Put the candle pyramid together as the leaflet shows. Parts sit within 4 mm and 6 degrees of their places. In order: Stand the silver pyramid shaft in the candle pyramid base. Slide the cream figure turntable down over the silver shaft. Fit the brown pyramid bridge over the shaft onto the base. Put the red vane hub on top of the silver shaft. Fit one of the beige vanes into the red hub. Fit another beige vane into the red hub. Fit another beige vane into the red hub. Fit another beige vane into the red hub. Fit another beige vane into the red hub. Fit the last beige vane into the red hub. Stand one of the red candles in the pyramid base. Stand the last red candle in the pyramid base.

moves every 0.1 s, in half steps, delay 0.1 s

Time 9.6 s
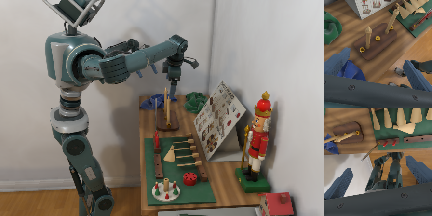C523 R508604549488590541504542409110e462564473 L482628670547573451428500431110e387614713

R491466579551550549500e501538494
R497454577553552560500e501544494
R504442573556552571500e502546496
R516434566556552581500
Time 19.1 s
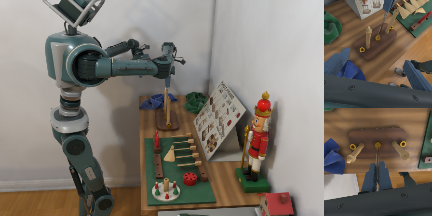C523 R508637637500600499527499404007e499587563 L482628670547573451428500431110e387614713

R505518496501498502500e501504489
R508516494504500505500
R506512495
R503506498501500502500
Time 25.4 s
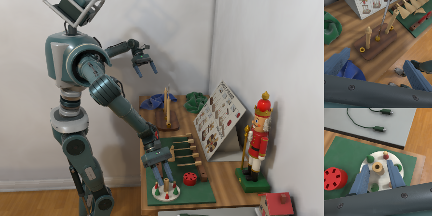C523 R505677475538573443418498443036e455579468 L482628670547573451428500431110e387614713

R502504496
hold
R500500500
R500500500500500500464
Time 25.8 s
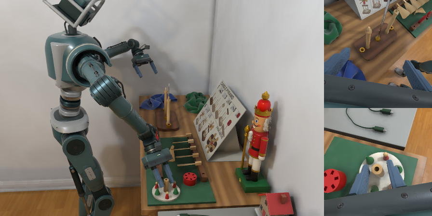C523 R506678474538573443418498443036e455579468 L482628670547573451428500431110e387614713

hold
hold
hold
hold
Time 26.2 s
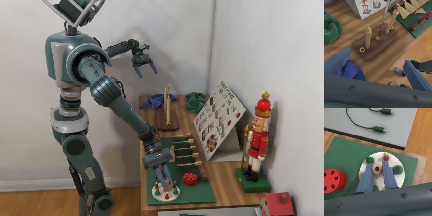C523 R506678474538573443418498443019e455579468 L482628670547573451428500431110e387614713

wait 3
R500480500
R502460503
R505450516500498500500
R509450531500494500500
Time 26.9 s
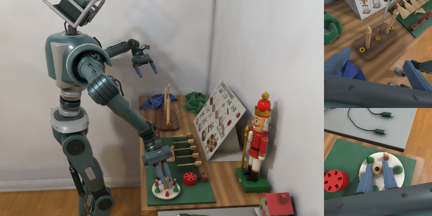C523 R506674474538573444418499443019e453577467 L482628670547573451428500431110e387614713

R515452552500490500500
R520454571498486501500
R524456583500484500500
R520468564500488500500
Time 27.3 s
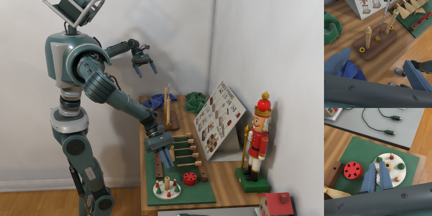C523 R509663485542573446422498437004e451576467 L482628670547573451428500431110e387614713

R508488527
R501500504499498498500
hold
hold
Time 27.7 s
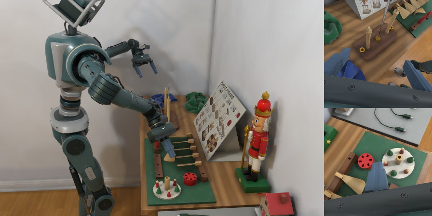C523 R512659493545573449426498433000e454578468 L482628670547573451428500431110e387614713

hold
R490512487499502498536
R480528475496504495500
R470542462493506495500
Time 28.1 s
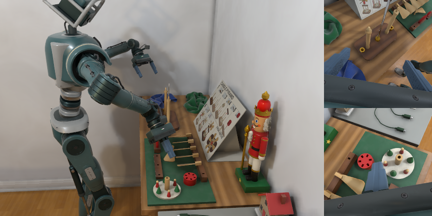C523 R511660493545573448426498433000e454578468 L482628670547573451428500431110e387614713

R467548458493506495500
R470542462493504495500
R478530472496504495500
R488516484
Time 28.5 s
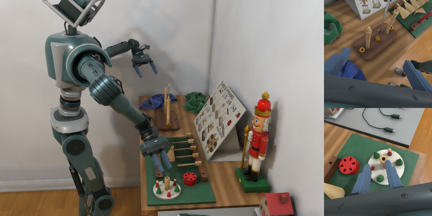C523 R504669484546568443423498436034e455579468 L482628670547573451428500431110e387614713

hold
hold
hold
R508510491
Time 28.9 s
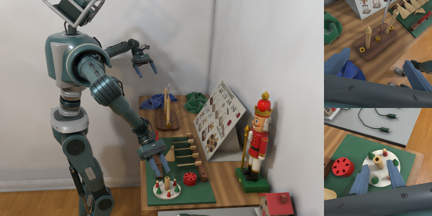C523 R503671482546567442422499437036e455579468 L482628670547573451428500431110e387614713

R515522483
R515524480
R515520483
R512516486
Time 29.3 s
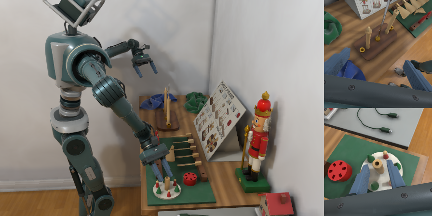C523 R505675479546567442422499437036e457580469 L482628670547573451428500431110e387614713

R507512489
R503508495
R503504498
hold
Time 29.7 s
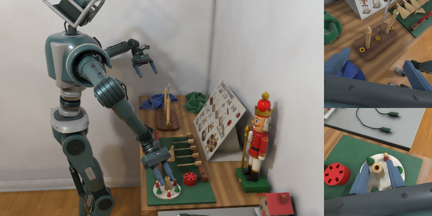C523 R507678477546567442422499437036e458581469 L482628670547573451428500431110e387614713

hold
R500500500500500500464
hold
hold
hold
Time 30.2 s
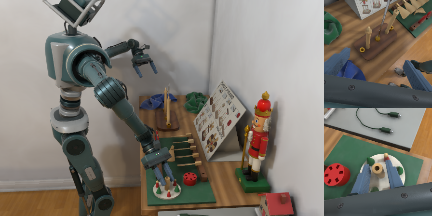C523 R507678477546567442422499437027e458581469 L482628670547573451428500431110e387614713

hold
hold
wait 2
R500480500
R500460503
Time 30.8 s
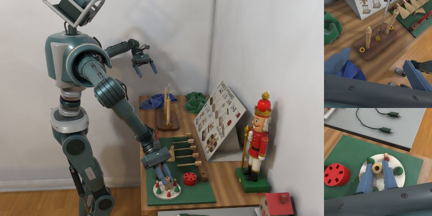C523 R507678477546567442422499437019e458581469 L482628670547573451428500431110e387614713

R504452515500498500500
R511450530500494500500
R517452550500490500500
R520454568500488500500
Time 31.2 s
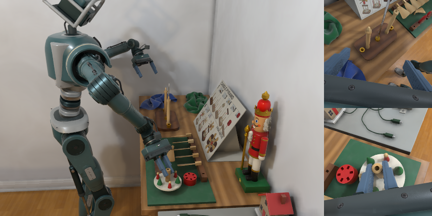C523 R508668480547567443424499435019e454577467 L482628670547573451428500431110e387614713

R523454581500486500500
R524456588499484498500
R520458594499482498500
R516458594500482500500
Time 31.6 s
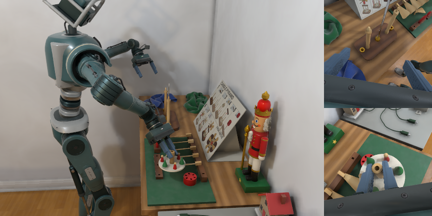C523 R513658497553567448431499428019e457579469 L482628670547573451428500431110e387614713

R510456594500482500500
R506454595500482500500
R505454593500484500500
R503456594500484500500e559520543
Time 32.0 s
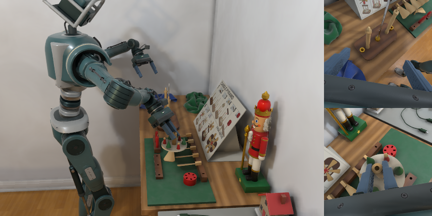C523 R515648518560567456442499419019e466585474 L482628670547573451428500431110e387614713

R502456596500482500500
R500454594500482500500
R496454595500482500500
R496454595500484500500
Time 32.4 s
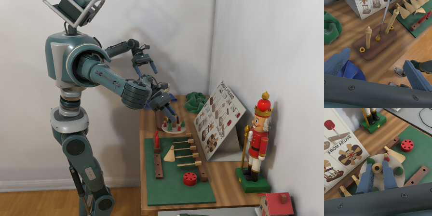C523 R516638539565568465453498412019e479589485 L482628670547573451428500431110e387614713

R496456595500484500500e561498577
R496456595502482499500e558466579
R494456596502482499500e552450586
R494458596500484500500e547448588
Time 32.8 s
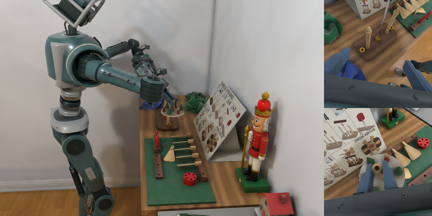C523 R515628561569567474465499406019e493588502 L482628670547573451428500431110e387614713

R496464598500482500500e535448590 Le502506499
R495466601500482500500e527440589
R494470602500482500500e516428592
R495474603500482500500e507424586
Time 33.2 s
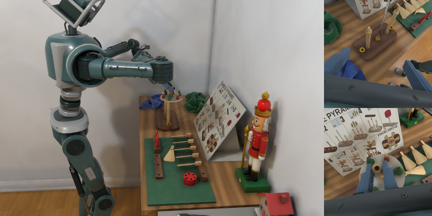C523 R514620582572567483478498402019e501575522 L482627670547573451428500431110e388615712

R496478605501480502500e494424586
R498484604501480502500e489442583
R498492604502482499500e491474579
R498498604502482499500e492498577
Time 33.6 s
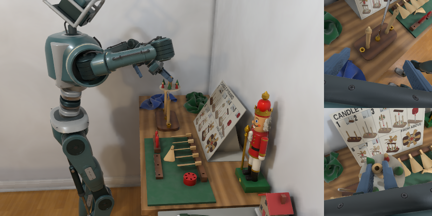C523 R513615606573567493492498400019e501560542 L482628670547573451428500431110e388615712

R498506601500482500500e492506570
R500512594501482502500
R501514576500486500500
R501512553502490499500
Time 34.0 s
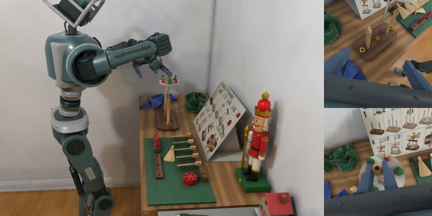C523 R513616628574568503505498400019e498560558 L482628670547573451428500431110e388615712

R500506526
R501502507
hold
hold
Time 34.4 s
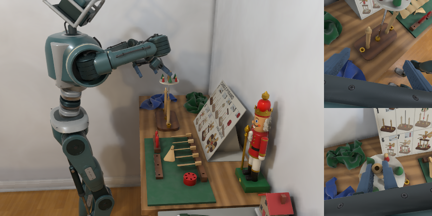C523 R513618635574567506510499400019e498562563 L482627670547573451428500431110e388615712

hold
R502506499
R502512499
R502512499
R500510500
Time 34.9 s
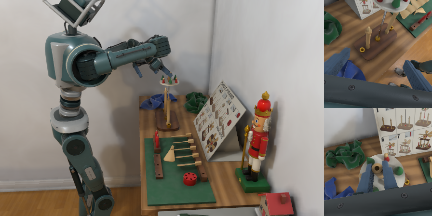C523 R513619635574567506509499400019e498563563 L482628670547573451428500431110e388615712

R500510500
R500512500
R500514500
R500516500
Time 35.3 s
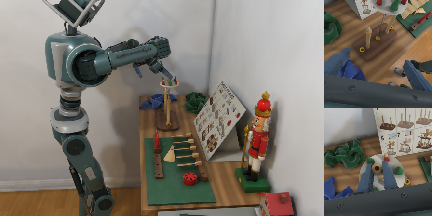C523 R513622635574567506509499400019e498565564 L482628670547573451428500431110e388615712

R500512500
hold
R500502500
hold
hold
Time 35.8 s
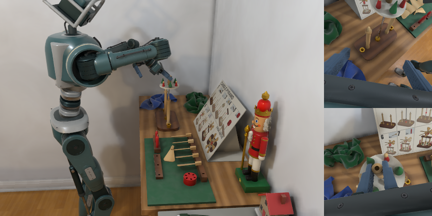C523 R513624635574567506509499400019e498566564 L482628670547573451428500431110e388615712

hold
R495506504e496494508
R491516507500498500500e496502514
R487522510
R487528510
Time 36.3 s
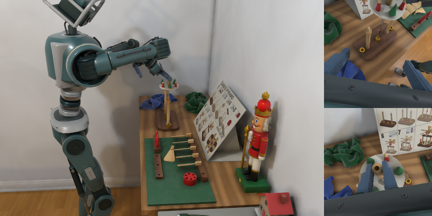C523 R512626636574567507510499400019e498566565 L482627670547573451428500431110e388615712

R492546506
R498564501
R500572500e498538514
R500572500e497538515
